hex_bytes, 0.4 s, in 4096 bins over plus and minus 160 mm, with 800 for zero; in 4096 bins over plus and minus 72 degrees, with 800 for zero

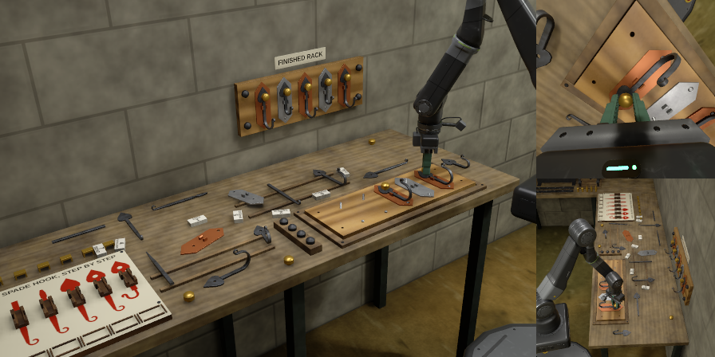R 440 725 1531, 0 100 0, -19 0 -98, 24. Base. Camera 1572, -2 43 90, 100 5 0

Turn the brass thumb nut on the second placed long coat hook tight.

801806803803800D49CE6800800800
